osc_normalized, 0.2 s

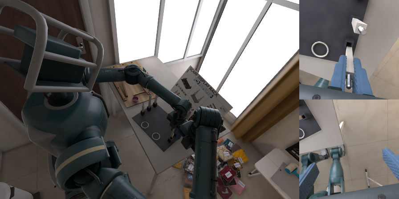R 379 -300 328, -1 -2 -100, 1 -100 2, 110. L 478 -133 143, 0 0 -100, 23 -97 0, 11. Base. Camera 103 -415 869, 37 56 -74, 88 -48 8

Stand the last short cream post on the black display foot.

[0.000, 0.000, 0.000, 0.000, 0.000, 0.000, -1.00, 0.004, -0.003, -0.003, 0.000, 0.000, 0.000, 0.99, 0.000, 0.000, 0.000]
